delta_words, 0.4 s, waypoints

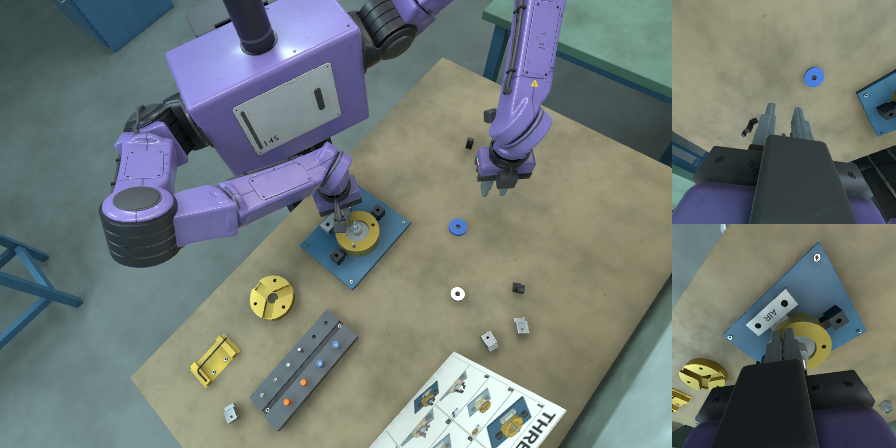R -109 823 404, -1 100 1, 95 0 31, 6. L 219 764 415, 1 100 1, -100 1 2, 25. Base. Camera 898, -14 90 42, 99 15 0

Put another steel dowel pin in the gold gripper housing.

R down 10 tipaway 0 close 6 L near 1 close 1 B500500500
